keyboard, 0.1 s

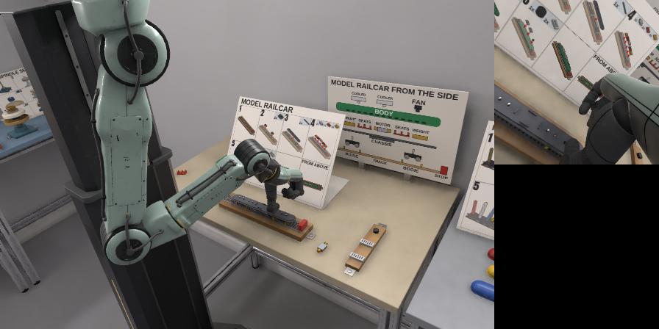R 34 656 867, 4 100 -1, 64 -1 77, 29, tips 22 23 129, 22 90 131, 8 52 89, -13 49 79. Base. Camera 723, -6 51 86, 99 12 0

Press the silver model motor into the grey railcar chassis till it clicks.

> d15 s12
